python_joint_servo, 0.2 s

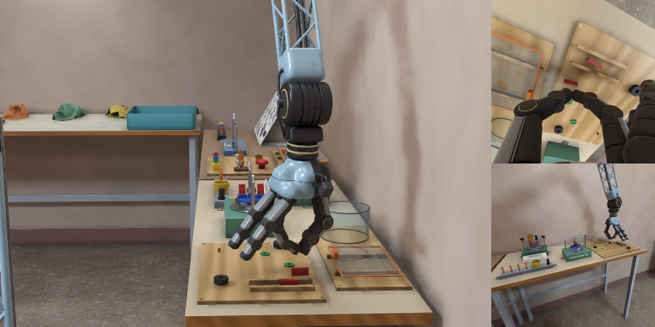R joints 28 85 -25 85 66 29 82, 504 -462 62, -1 5 -100, -100 -6 1, 0, tips 0 -13 173, 30 119 162, 0 6 173, -30 119 162. Torso joints 909. Camera 5 -1648 484, 31 93 -20, 95 -31 0
arm.servo_j([0.492, 1.486, -0.429, 1.484, 1.160, 0.510, 1.423])
arm.gripper.move(0.000)
arm.move_thumb(0.000, -0.013, 0.173)
arm.move_index(0.030, 0.119, 0.162)
arm.move_middle(0.000, 0.006, 0.173)
arm.move_ring(-0.030, 0.119, 0.162)
torso.move(0.909)

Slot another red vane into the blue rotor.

arm.servo_j([0.487, 1.511, -0.466, 1.395, 1.000, 0.649, 1.299])
arm.gripper.move(0.015)
arm.move_thumb(0.000, -0.020, 0.176)
arm.move_index(0.030, 0.124, 0.157)
arm.move_middle(0.000, 0.018, 0.178)
arm.move_ring(-0.030, 0.124, 0.157)
torso.move(0.906)
